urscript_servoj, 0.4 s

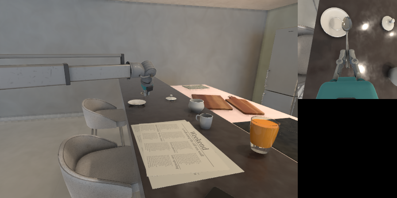R joints -70 234 234 36 -75 -93, 293 976 101, -44 45 -78, 44 86 24, 7. Torso joints 843. Camera 933 260 339, -63 73 -27, 75 66 1
servoj([-1.2160, 0.234, 0.234, 0.6322, -1.3024, -1.6213])
rq_move(229)
set_torso([0.843])

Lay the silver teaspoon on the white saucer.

servoj([-1.2659, 0.251, 0.251, 0.6578, -1.4808, -1.5026])
rq_move(255)
